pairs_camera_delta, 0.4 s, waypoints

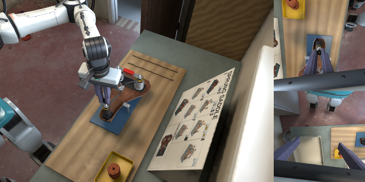R -395 143 479, -2 58 81, 61 -64 47, 128. L -121 32 812, -2 58 81, -97 -21 12, 14. Base. Camera 870, 2 -58 -81

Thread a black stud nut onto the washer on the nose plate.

R: position x=+0 y=-1 z=+1 | L: position x=+0 y=+1 z=+2 rotation rx=-0.2 ry=-2.1 rz=-3.6 grip=-14 | base forward=-1 left=+0 turn_left=+0.0
